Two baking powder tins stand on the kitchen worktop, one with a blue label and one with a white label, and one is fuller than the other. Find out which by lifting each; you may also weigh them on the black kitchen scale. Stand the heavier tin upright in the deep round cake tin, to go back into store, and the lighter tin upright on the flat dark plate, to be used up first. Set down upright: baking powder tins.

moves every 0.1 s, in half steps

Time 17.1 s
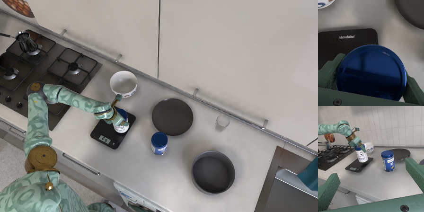C562 R501773265489511599599500511110e469822181 L458818403526593527573500432085e374763405

L471522551500478500500
L485532527500488500500
L493536511501494502526
L497524502
L497510500500500500500
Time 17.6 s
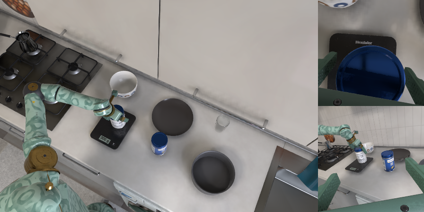C562 R501774265489511599599500511110e469822181 L454825410522593530580500440110e372762404

L500504500
hold
hold
hold
hold
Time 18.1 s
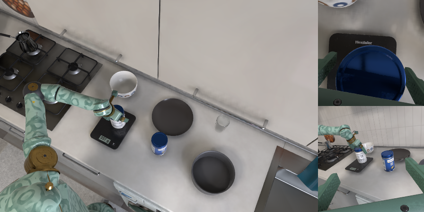C562 R501774265489511599599500511110e469822181 L454825410522593530580500440110e371762404

L501500502508500494500
L502500503514500489500
L501500504517500486500
L501498504517500486500
L502500503514500489500
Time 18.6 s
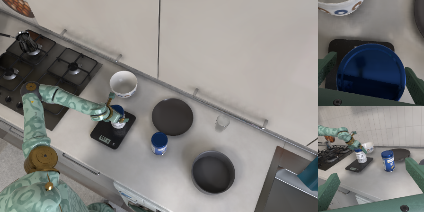C562 R501774265489511599599500511110e469822181 L455824411530586540580500440110e369760403

L502500503511500491500
L500502503506500495500
hold
hold
L500502500500500500460
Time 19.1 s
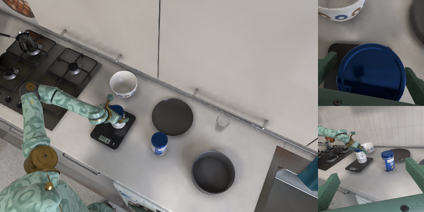C562 R501773265489511599599500511110e469822181 L455824411534583545580500440110e369760403

L500502500500500500460
L500502500500500500460
L500502500500500500490
L500500500500500500490
L500488500500500500490
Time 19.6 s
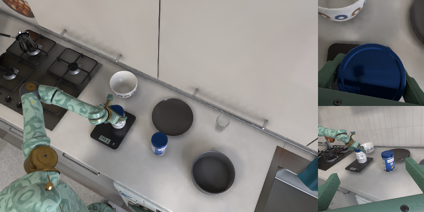C562 R501774265489511599599500511110e469822181 L455824411534583545580500440085e369760403

L500472500
L498464501
L498466501
L498480501
hold
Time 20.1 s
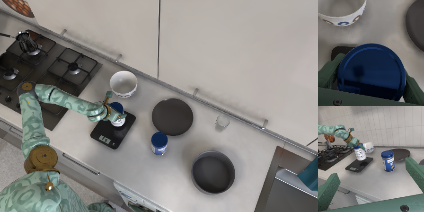C562 R501773265489511599599500511110e469822181 L455817411534583545580500440085e367758403

hold
L533496500500506500500
L568490500500512500500
L596486499500514500500
L607484500500516500500
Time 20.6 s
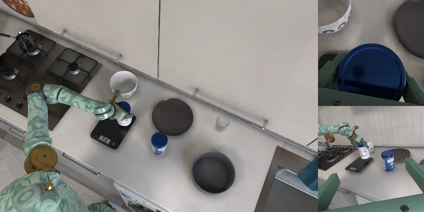C562 R500773265489511599599500511110e469822181 L464815411536583543577500436085e377765405

L608484499500516497500e593538508
L610482498500518497500e594526503
L610482498502518499500
L611482499502518499500
L608484499500518497500
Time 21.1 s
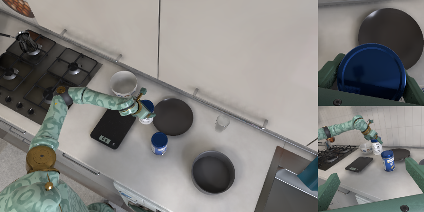C562 R501774265489511599599500511110e468822181 L496810411542583536565501424085e402773406

L608482495500518497500
L609482486502518499500
L610482478502518499500
L605486466502520499500
L598488454500520497500
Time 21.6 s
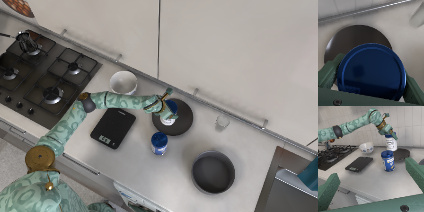C562 R501774265489511599599500511110e468822181 L525806407547583528551500414085e427775398

L593490440500520497500
L584492429502520499500e573480450
L576492418502520499500e566474451
L565494411500520497500e560478453
L556498406499518498500e553488451
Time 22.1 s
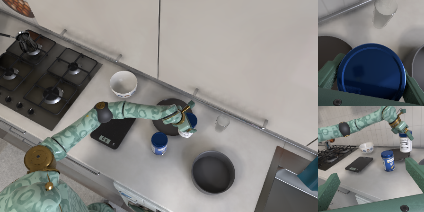C562 R501774265489511599599500511110e468822181 L546804388552583519534500406085e446771384

L552500401500518500500e551494445
L551500399500518500500
L549500398500518497500
L546500400500516497500
L544500400500516500500
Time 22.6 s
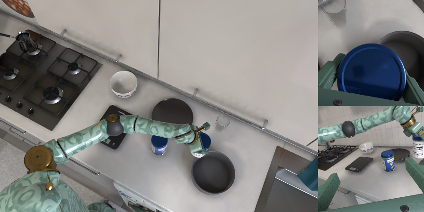C562 R501774265489511599599500511110e469822181 L559805364555583511520500402085e459770368

L543500403500516500500
L541500410500516500500
L535500424500514497500
L526498442500510497500
L514500469
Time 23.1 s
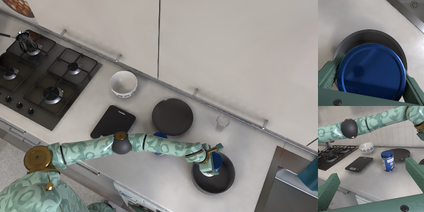C562 R501774264489511599599500511110e469822181 L570805340556583504506500400085e468767348

L504500489500502500500
hold
hold
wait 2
L498498501
hold
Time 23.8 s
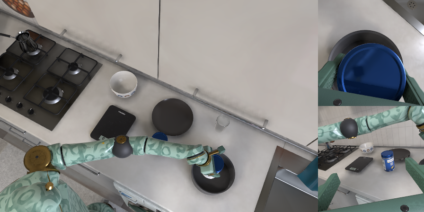C562 R501774264489511599599500511110e469822181 L571805338556583503505500400085e469767345

hold
L500498500
hold
hold
hold
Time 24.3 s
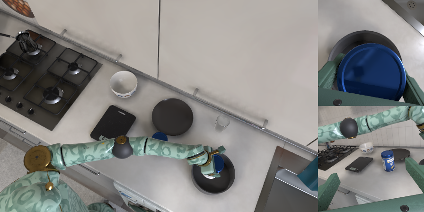C562 R501774265489511599599500511110e469822181 L571805338556583503505500400085e469766344

L496526501
L495552497
L495570497
L496570495
L493564495
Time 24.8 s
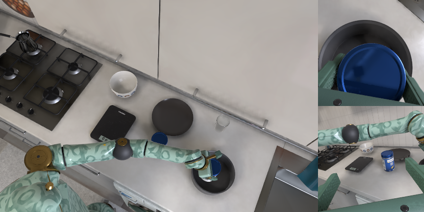C562 R501774265489511599599500511110e469822181 L571819337556583503505500400085e468774345

L495552494
L496542498
L497532500
L498518501
hold
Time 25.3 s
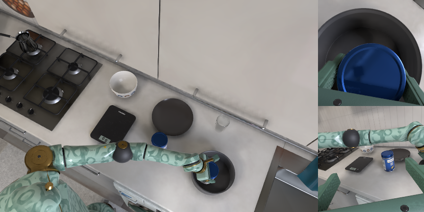C562 R501773265489511599599500511110e469822181 L570827337556583503505500400085e468779344

hold
hold
L500500500
hold
hold
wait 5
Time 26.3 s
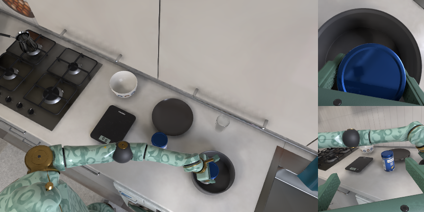C562 R501774265489511599599500511110e469822181 L570827336556583503505500400085e468778343

L498502501500500500526
hold
hold
hold
L498494501
